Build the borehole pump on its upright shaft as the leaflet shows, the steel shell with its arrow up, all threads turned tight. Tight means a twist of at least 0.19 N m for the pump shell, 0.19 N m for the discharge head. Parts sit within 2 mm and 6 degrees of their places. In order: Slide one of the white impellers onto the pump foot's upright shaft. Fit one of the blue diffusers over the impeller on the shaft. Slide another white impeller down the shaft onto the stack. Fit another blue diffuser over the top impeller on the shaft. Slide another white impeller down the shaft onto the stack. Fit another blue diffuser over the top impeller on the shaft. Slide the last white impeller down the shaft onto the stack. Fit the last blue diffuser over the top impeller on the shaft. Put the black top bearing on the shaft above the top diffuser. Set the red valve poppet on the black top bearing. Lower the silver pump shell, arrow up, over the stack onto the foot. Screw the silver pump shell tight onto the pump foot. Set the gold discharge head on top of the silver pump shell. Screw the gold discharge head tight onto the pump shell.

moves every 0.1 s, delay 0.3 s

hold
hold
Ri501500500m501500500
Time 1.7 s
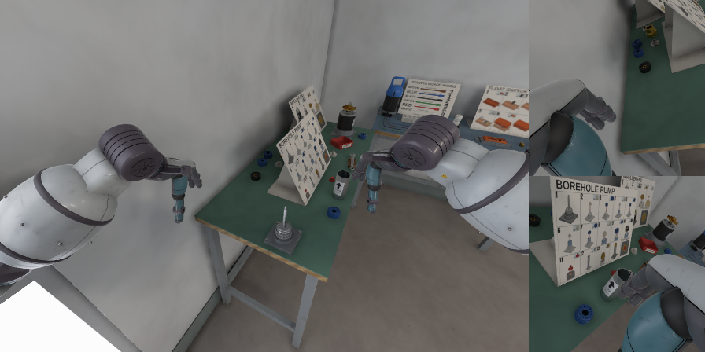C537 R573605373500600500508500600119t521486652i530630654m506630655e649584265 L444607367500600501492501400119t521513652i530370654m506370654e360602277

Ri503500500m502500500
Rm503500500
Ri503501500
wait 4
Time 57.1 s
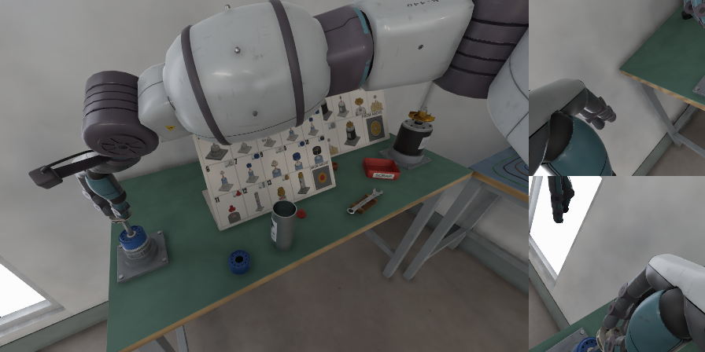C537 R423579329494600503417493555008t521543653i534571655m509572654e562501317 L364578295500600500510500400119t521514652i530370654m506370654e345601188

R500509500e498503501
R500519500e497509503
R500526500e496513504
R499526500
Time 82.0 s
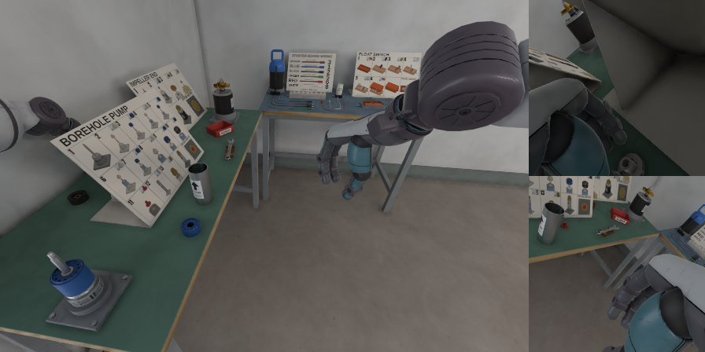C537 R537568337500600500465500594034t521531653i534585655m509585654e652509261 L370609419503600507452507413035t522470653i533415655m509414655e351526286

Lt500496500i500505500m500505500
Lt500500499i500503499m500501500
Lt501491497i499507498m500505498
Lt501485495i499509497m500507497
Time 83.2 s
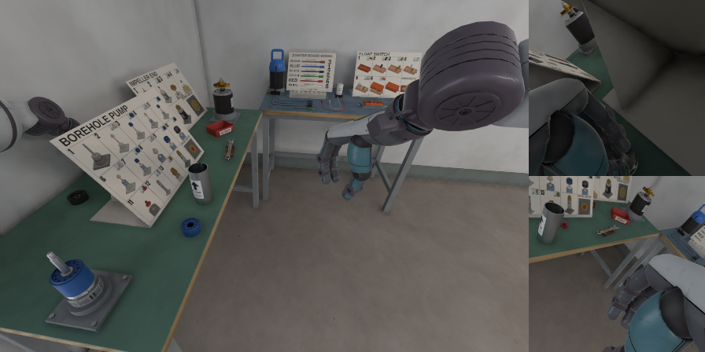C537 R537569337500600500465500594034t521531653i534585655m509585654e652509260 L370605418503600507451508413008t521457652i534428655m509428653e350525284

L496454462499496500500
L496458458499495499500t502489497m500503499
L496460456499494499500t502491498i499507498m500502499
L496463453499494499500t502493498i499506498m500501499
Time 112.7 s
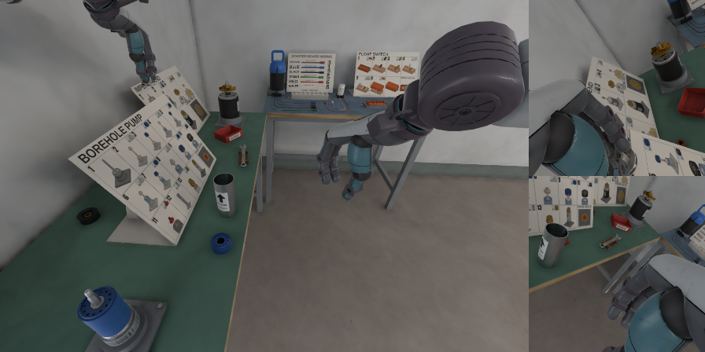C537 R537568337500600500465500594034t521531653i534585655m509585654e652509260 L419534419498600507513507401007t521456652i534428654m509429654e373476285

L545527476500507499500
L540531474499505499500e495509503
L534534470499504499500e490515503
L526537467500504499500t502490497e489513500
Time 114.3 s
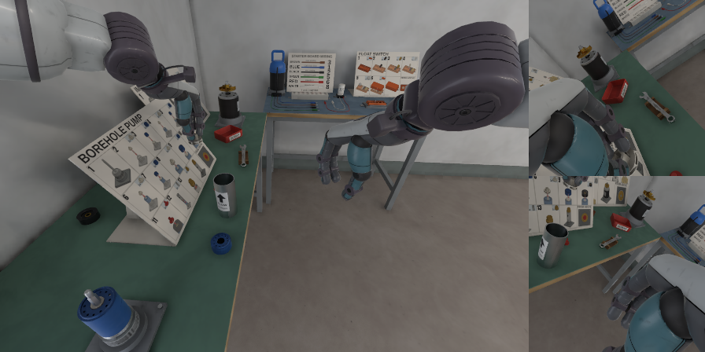C537 R537569337500600500465500594034t521531653i534585655m509585654e652509260 L452565387501600507490507401007t521456652i534428654m509429654e365482282

B491484514
B488479517
B485474521
B483470524
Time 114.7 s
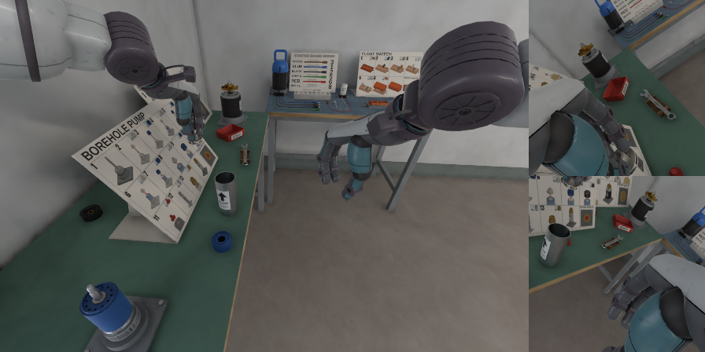C537 R537569337500600500465500594034t521531653i534585655m509585654e652509260 L452565387502600506490506401007t521456652i534428654m509429654e366482282

B481467528
B480464530
B479461532
B478460533
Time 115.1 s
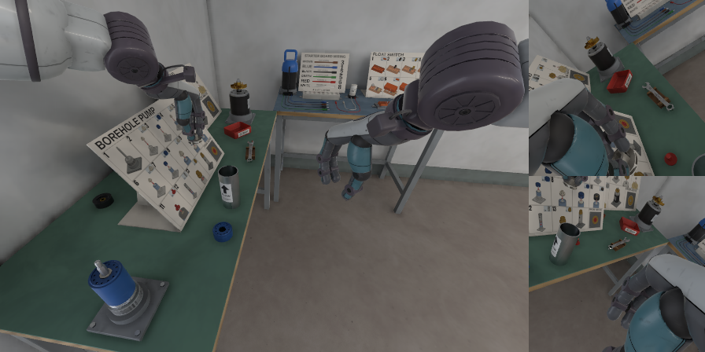C537 R537568337500600500465500594034t521531653i534585655m509585654e651509260 L452565387501600506490507401007t521456652i534428654m509429654e365482284

B477459533
B477459533
B478460533
B479462532
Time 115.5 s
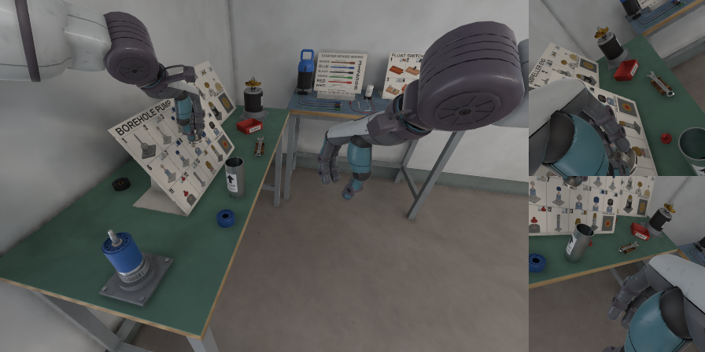C537 R537569337500600500465500594034t521531653i534585655m509585654e651509260 L452565387501600506490507401007t521456652i534428654m509429654e365482285

B480464530
B481466528
B483470525
B485474522
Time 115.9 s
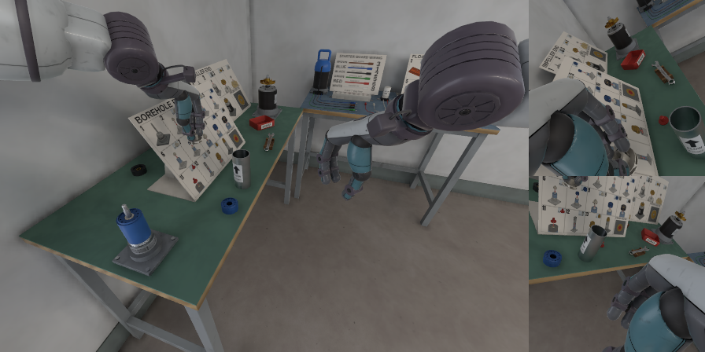C537 R537568337500600500465500594034t521531653i534585655m509585654e652509261 L452564387501600507490507401007t521456652i534428654m509429654e365482282

B487478518
L499501501 B490483514
B493488510
B497494505
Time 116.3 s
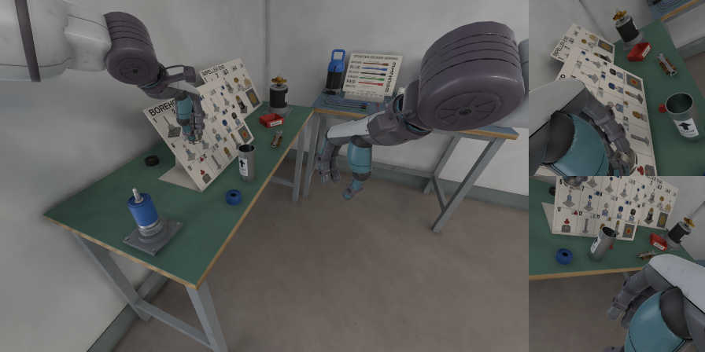C537 R537568337500600500465500594034t521531653i534585655m509585654e651509261 L452564387501600507490507401007t521456652i534428654m509429654e365482282

hold
hold
hold
hold
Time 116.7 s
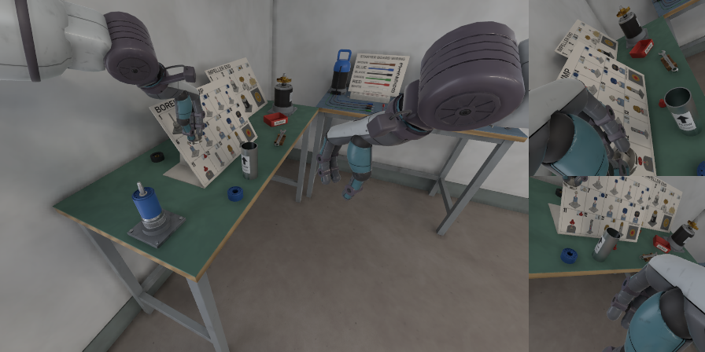C537 R537568337500600500465500594034t521531653i534585655m509585654e651509261 L452564387501600507490507401007t521456652i534428654m509429654e365482282

hold
L493496489500502500500
L483493478500504500500
L474490468500506500500
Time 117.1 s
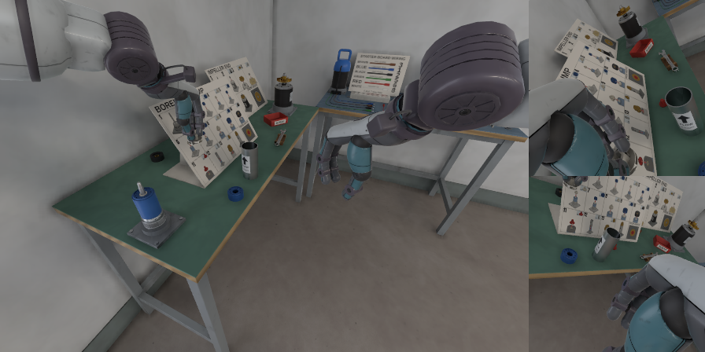C537 R537568337500600500465500594034t521531653i534585655m509585654e652509260 L452565387501600506490507401007t521456652i534428654m509429654e366482282

L471489462500508500500
L470490460499508499500
L470492460499508499500
L469497460499508500500
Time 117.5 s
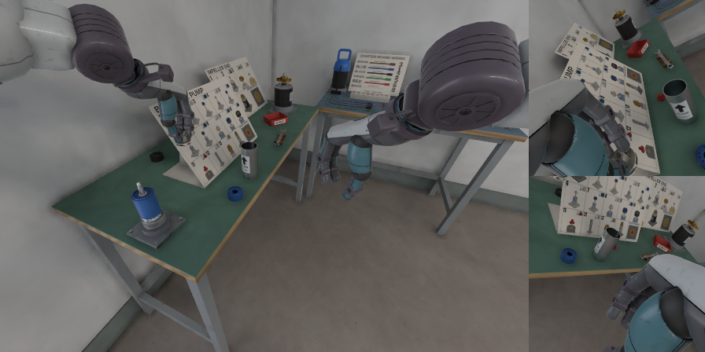C537 R537569337500600500465500594034t521531653i534585655m509585654e652509260 L445562378501600507483507402007t521456652i534428654m509429654e358484274

L469502460499508500500
L473512464499508500500e470548463
L478521470499507500500e477548471
L486527482499506501500e486536483
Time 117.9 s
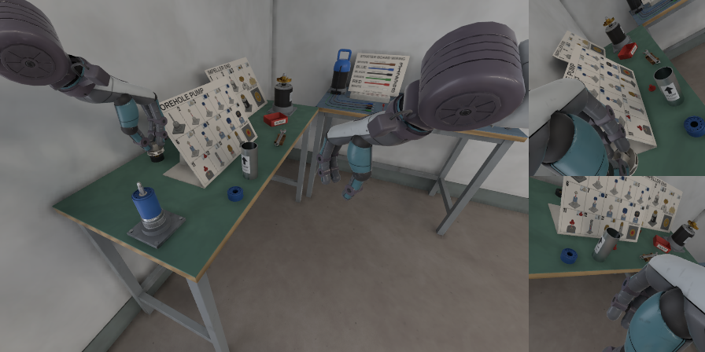C537 R537569337500600500465500594034t521531653i534585655m509585654e652509260 L432559362503600507472508404007t521456652i534428654m509429654e342495255

L494526492499504500500
L499518498
L500507500499501500500
hold
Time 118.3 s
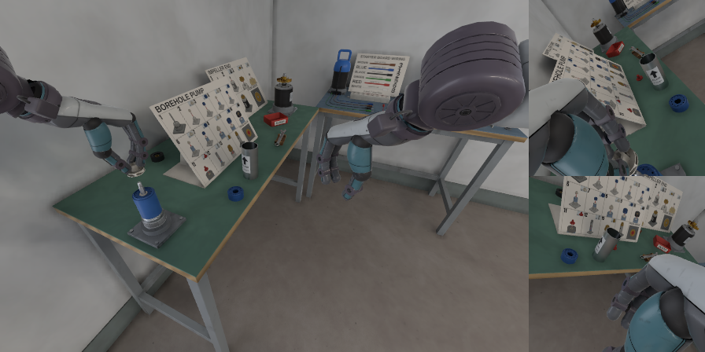C537 R537568337500600500465500594034t521531653i534585655m509585654e652509260 L425568352503600507463508407007t521456652i534428654m509429654e331515242

hold
hold
hold
hold
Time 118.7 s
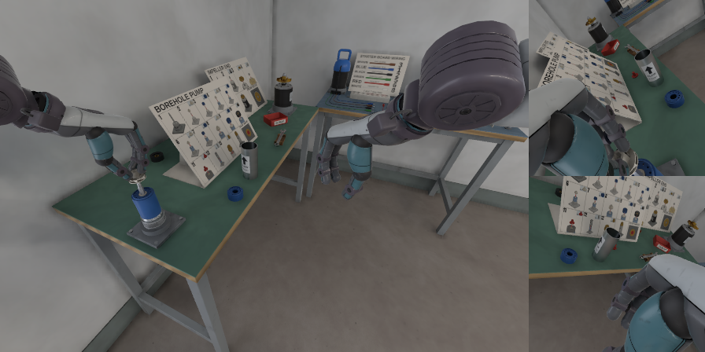C537 R537568337500600500465500594034t521531653i534585655m509585654e652509260 L425570352503600506462507408007t521456652i534428654m509429654e331515243

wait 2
L499502500
L499503500499499501500
L500504499499498501500
L501504499
L501505498500499501500
L500505499
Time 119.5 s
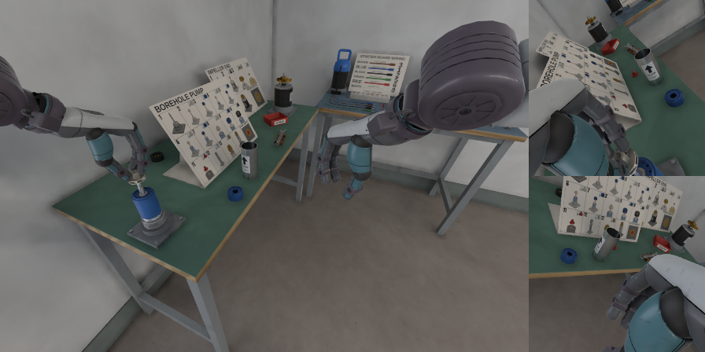C537 R537568337500600500465500594034t521531653i534585655m509585654e652509260 L424571352503600505463506407007t521456652i534428654m509429654e331515243

L500505500
L500505500
L500505500t502489497i498508498m500503499
L500505500
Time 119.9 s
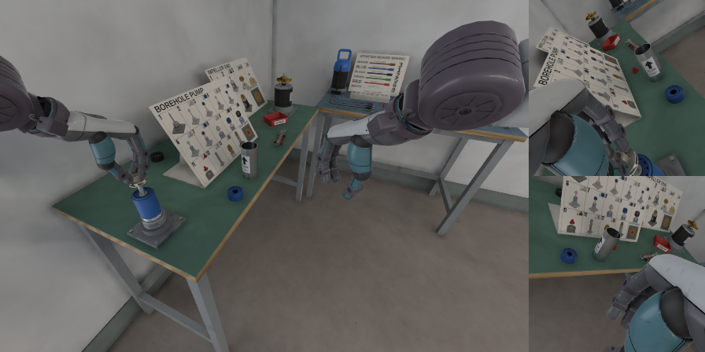C537 R537568337500600500465500594034t521531653i534585655m509585654e652509260 L424572351501600505464505407007t521456652i534428654m509429654e331515243

L500505500
L500505500t502490497i498507497
L499505500t502491497i498506498m500502499
L499505500t502492497
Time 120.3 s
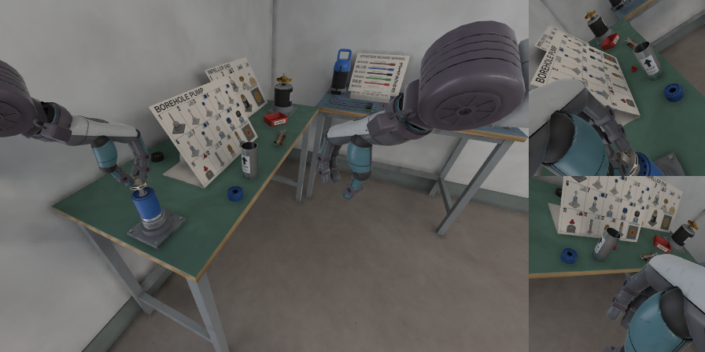C537 R537568337500600500465500594034t521531653i534585655m509585654e652509260 L424574351501600505464505407007t522456653i534428655m509429654e331515243

L500505500
L500506500
L500505500t501490497i499508497m500503499
Lt501488497m500504499
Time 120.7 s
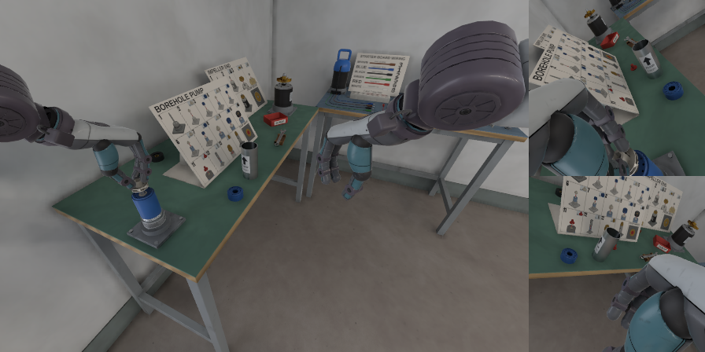C537 R537568337500600500465500594034t521531653i534585655m509585654e652509260 L424576351501600505464505407007t522456652i533427655m509428654e331515243

Li499509497m500504498
Li498508497
Lm500504498
L500501500t502490497i498507498m500503499
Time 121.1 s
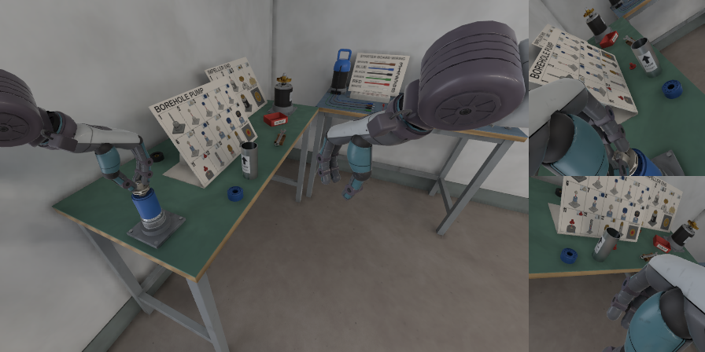C537 R537568337500600500465500594034t521531653i534585655m509585654e652509260 L424578351501600505464505407007t521456652i534428654m509429654e331516244

L499506500t502491497
L499511500t501493498i499505498m500502499
L500510500t500498499i500502499m500501499
Lt500501500i500500499m500500499
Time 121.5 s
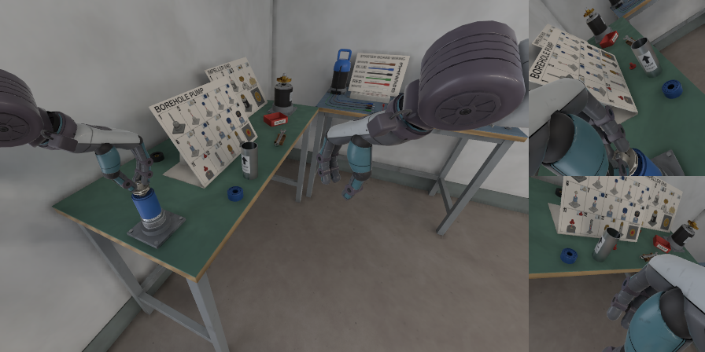C537 R537568337500600500465500594034t521531653i534585655m509585654e652509260 L424578351501600505464505407007t521456653i533428654m509429654e331516244

L500500500500501500500m500499500
Lt500501500i499499500
Lt500501500m500499500
Lt500503500i500497500m500497500
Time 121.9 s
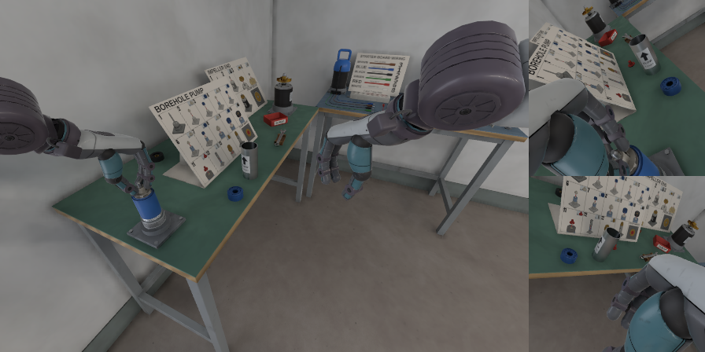C537 R537568337500600500465500594034t521531653i534585655m509585654e652509260 L424581351502600505464505407009t521457653i534427654m509428654e331516244

Lt500507500i500493500m500491500
Lt500510500i500488500m500486500
Lt500509500i500491500m500490500
Li500496501m500496501
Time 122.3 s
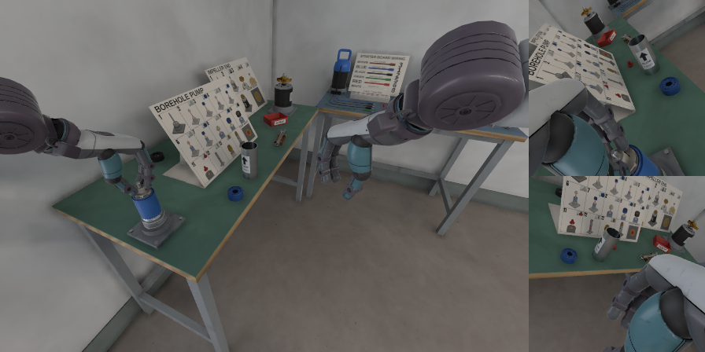C537 R537568337500600500465500594034t521531653i534585655m509585654e652509260 L424581351502600505464505407014t521459653i533424654m509425654e331516244

L500497500
L500483500t500505501i500497500m500497501
L501470501t500508501i500494500m500493500
L508464505500502500500t500510501i500490500m500490500
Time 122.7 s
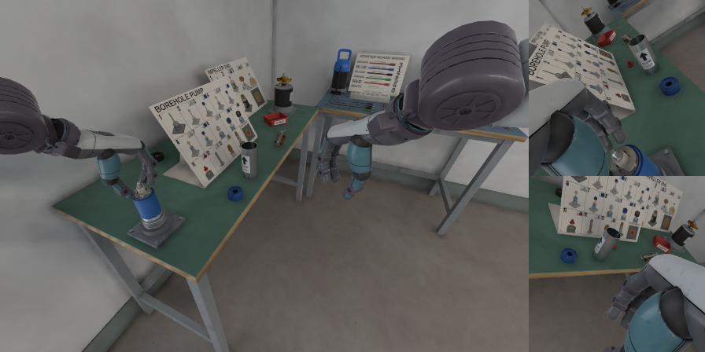C537 R537568337500600500465500594034t521531653i534585655m509585654e652509260 L424581351502600505464505407033t521468653i533414655m509414654e331516244

L518471511499505500500t500511500i500489500m500489500
L531486521499507501500t500511500i500489500m500489500
L541500528499508501500t500510500i500491500m500491500e528461544
L545512530499508500500e532467549
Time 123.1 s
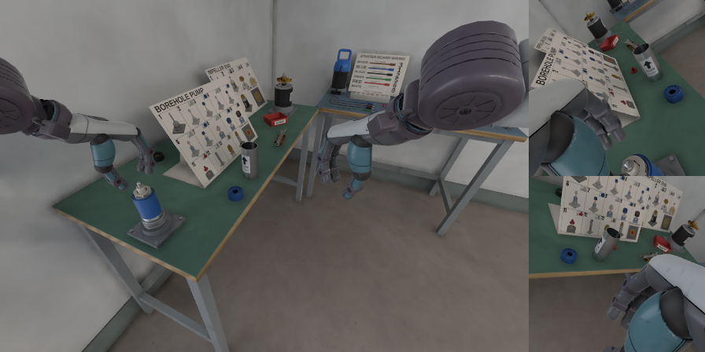C537 R537568337500600500465500594034t521531653i534585655m509585654e652509261 L425572352502600505463506407047t521475654i533409655m509408655e332513244

L545519530500508500500e534474549
L543523529500508500500e535481549
L542526527500509500500
L541529527500508499500
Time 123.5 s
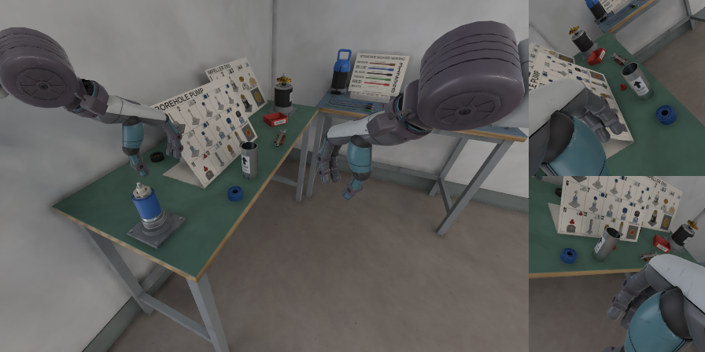C537 R537569337500600500465500594034t521531653i534585655m509585654e651509260 L440570361501600503453503412070t521487654i533397655m509396655e343497260

L540532526500508499500
L538534526501508499500
L536537524501509500500
L531542521500508500500
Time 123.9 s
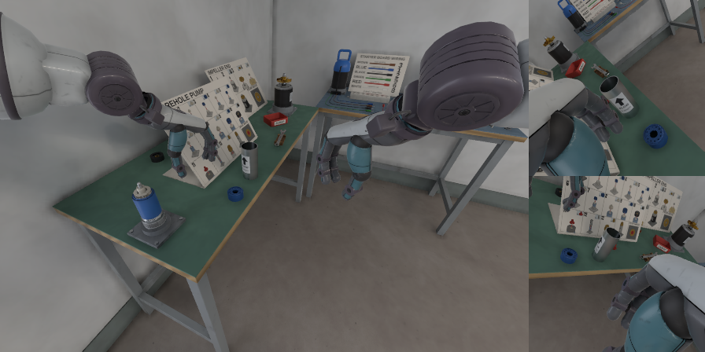C537 R537569337500600500465500594034t521531653i534585655m509585654e652509261 L458580372501600502443502418072t521488654i533396655m509396655e358491280

L525545517500508500500
L515541511501506499500e513524522
L505533504501503499500e503525513
L499518500e498517505
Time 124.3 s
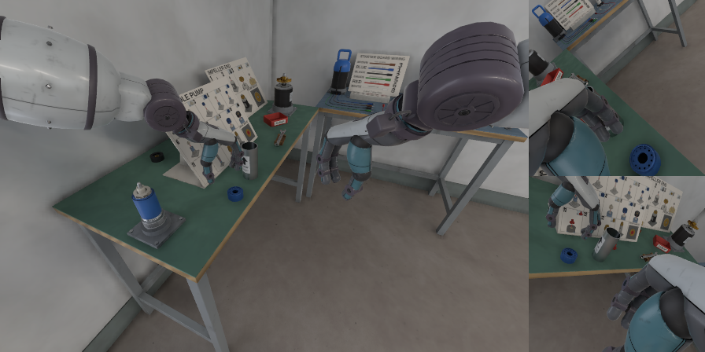C537 R537569337500600500465500594034t521531653i534585655m509585654e652509261 L474596383500600501433501426072t521488654i533396655m509396655e375497300

L499506500e497508501
L500500500
hold
hold
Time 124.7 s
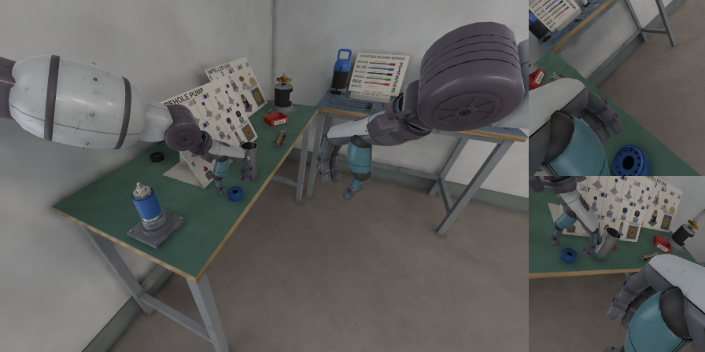C537 R537569337500600500465500594034t521531653i534585655m509585654e652509260 L477607384501600501430501429072t521488654i533396655m509396655e376503303

hold
L500507500
L501514500t500497500i500501500m500502500
L501519500t500494500i500504500m500505500
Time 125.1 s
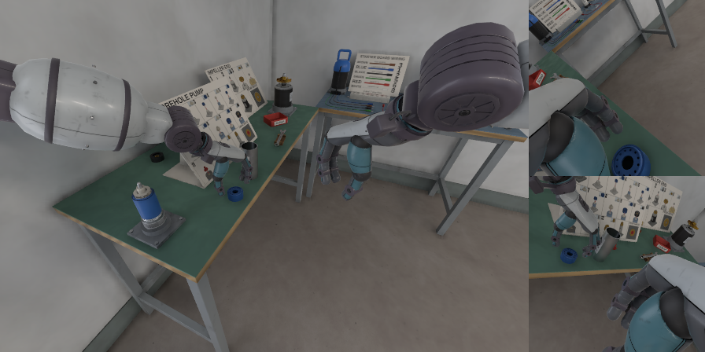C537 R537569337500600500465500594034t521531653i534585655m509585654e652509260 L477608385501600501430502429072t521488654i533396655m509396655e375504303

L501517501500501500500t500491500i500507500m500509500e499514504
L500511500t500489500i500510500m500511500e497513502
Lt500490500i500511500m500511500e498508501
L500499500t500491500i500506500m500505500
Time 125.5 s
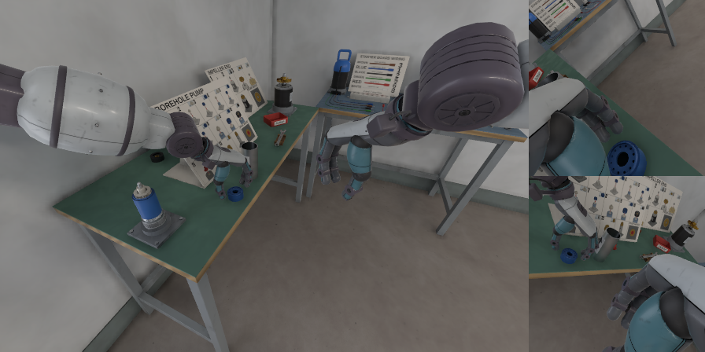C537 R537569337500600500465500594034t521531653i534585655m509585654e652509260 L477613385501600501430502429066t521485654i533398655m509399655e376507305

Lt500497500i500506500m500505500
Lt501493498i500506498m500504498
Lt502483496i499511498m500509497
Lt502476494i499512497m500510496
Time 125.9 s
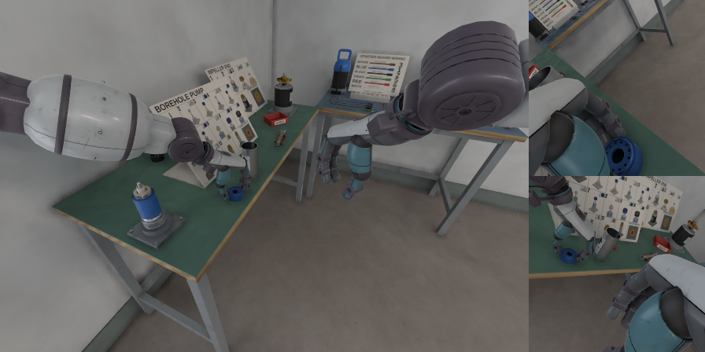C537 R537568337500600500465500594034t521531653i534585655m509585654e652509261 L477615385501600501430502429046t521475654i534408655m509409655e376509305

L499492499500499500500
L498477499500498500500
L494463496500496500500t502479496
L486455491500494500500i498511498m499509498
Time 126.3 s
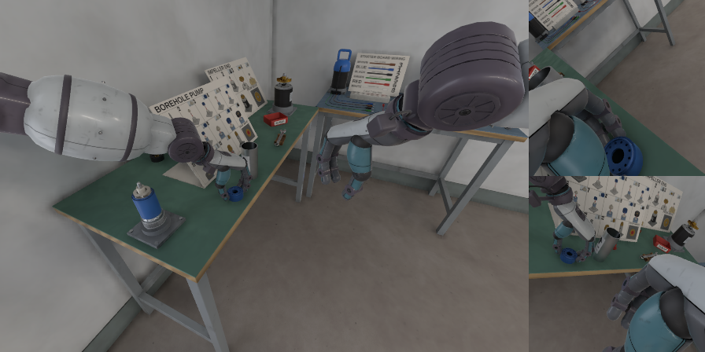C537 R537569337500600500465500594034t521531653i534585655m509585654e652509260 L477615385501600501430502429044t521475653i534409655m509412654e375509305

L477454485500493500500
L470456481500493500500t502480496m499508498
L467460479499493500500t502481496i499510498e468489462
L465463478499492501500t502482496m500507498e468493461
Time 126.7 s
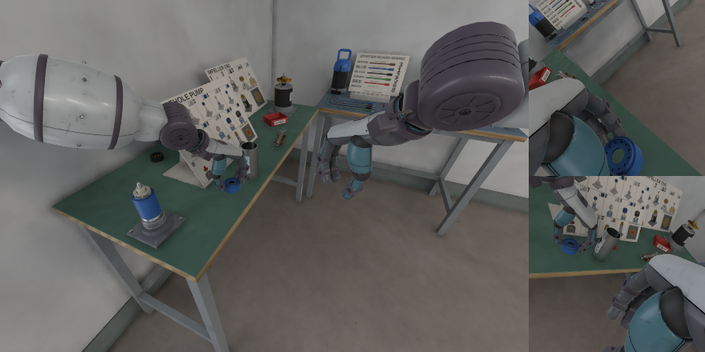C537 R537569337500600500465500594034t521531653i534585655m509585654e652509260 L473600382501600502434502425043t521474653i534410655m509412654e369500296

L463465477499492501500
L462466476499493500500t502483496
L461468475499493500500
L460470475499492501500t502482496
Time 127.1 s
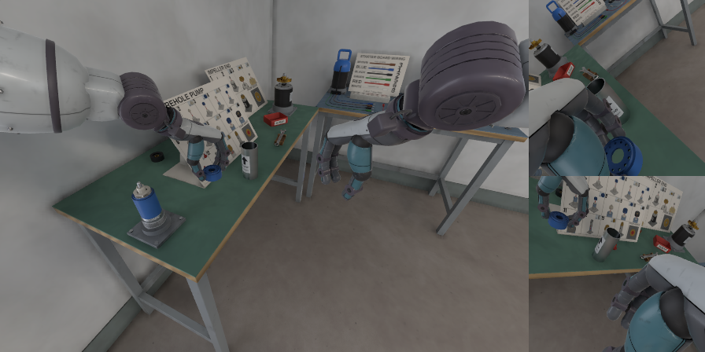C537 R537568337500600500465500594034t521531653i534585655m509585654e652509260 L461586375501600502441502419043t521474653i534409655m508412654e359497285

L459473474499492501500
L458476474499492501500t502480496m500508498
L458484474499493500500
L461494475499494500500
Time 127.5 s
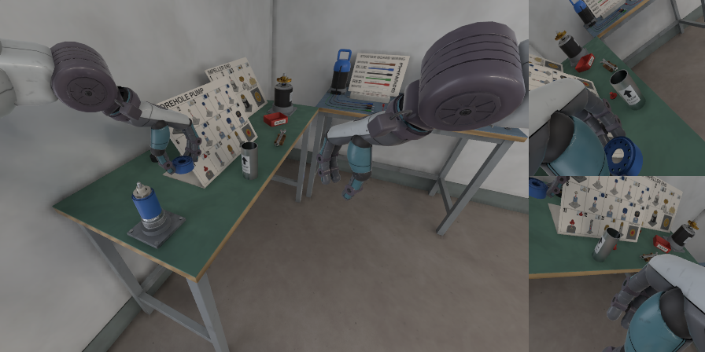C537 R537568337500600500465500594034t521531653i534585655m509585654e652509260 L446572365501600502450503413043t521475653i534409655m509412654e346498267

L469507481499495501500
L482518489499496501500
L493520496499497501500e496513496
Le499507501
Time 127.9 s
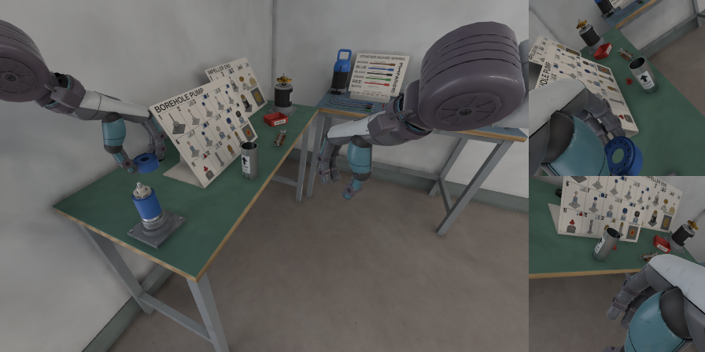C537 R537568337500600500465500594034t521531653i534585655m509585654e652509260 L429565355502600502459503409043t521474653i534409655m509412654e335509249

hold
L500500500
hold
L499501500
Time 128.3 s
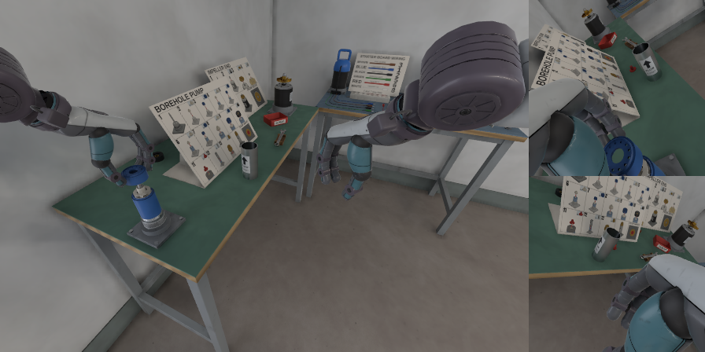C537 R537568337500600500465500594034t521531653i534585655m509585654e652509260 L425571352501600502463502407043t521474653i534409655m509412654e332515245

L498506501
L498512501
L499517501
L500518500
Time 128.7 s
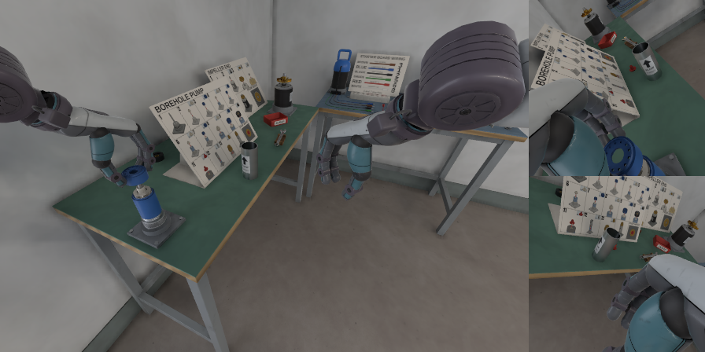C537 R537568337500600500465500594034t521531653i534585655m509585654e652509260 L424571352501600502463502407043t521474653i534409655m509412654e332515246

L500517500
L500515499
L500511500
L499509500
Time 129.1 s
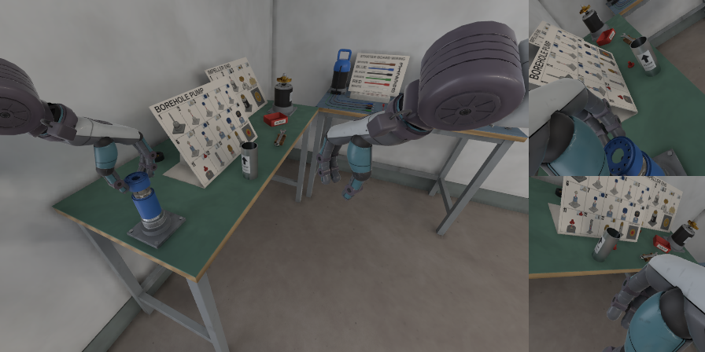C537 R537568337500600500465500594034t521531653i534585655m509585654e652509260 L424577352500600502463502407043t521474653i534409655m509412654e332517246

L499507500
L500506500t501486497i499508498m500506498
Lt500495500i500503500m500502500
L500503500500501500500t500501500i500499500m500499500
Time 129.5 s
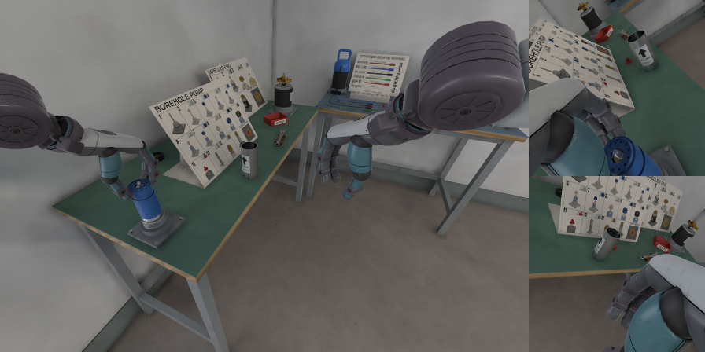C537 R537568337500600500465500594034t521531653i534585655m509585654e652509260 L424582352501600502463502407043t521474653i534409655m509412654e332518246

L499502500
Li500499500m500499500
Lt500501500i500499500m500499500
Lt500503500i500497500m500497500
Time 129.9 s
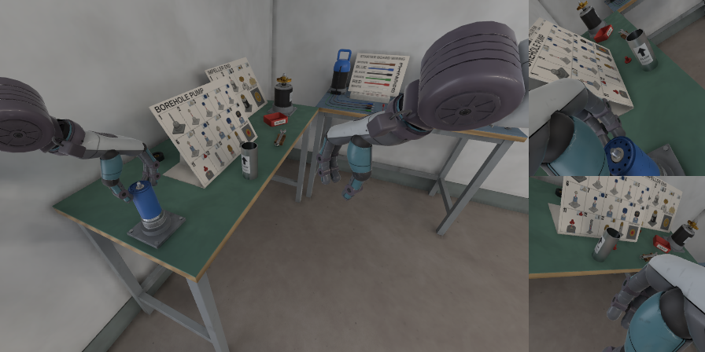C537 R537568337500600500465500594034t521531653i534585655m509585654e652509261 L424583352501600502463502407045t521476653i534409655m509411654e332518246

Lt500507500i499493500m500492500
Lt500509500i499491500m500490500
Lt500506500i500494500m500492500
Li500498500
